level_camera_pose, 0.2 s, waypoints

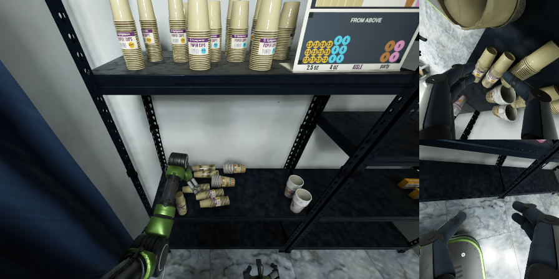R 218 842 190, 32 74 59, 94 -32 -10, 81, tips 0 -50 145, 12 48 147, -12 48 147. L -79 742 514, 41 89 -20, -46 39 79, 48, tips 0 33 145, 12 -32 146, -12 -32 146. Base. Head 0 38. Camera 1437, 0 62 79, 100 0 0
R554710297532574559594468490081t500500500i500500500m500500500 L480686379541589480454539579048t500500500i500500500m500500500 B500500500 E500500

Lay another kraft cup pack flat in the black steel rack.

R554711297532574559594468490081 L475689385527595483463526589048
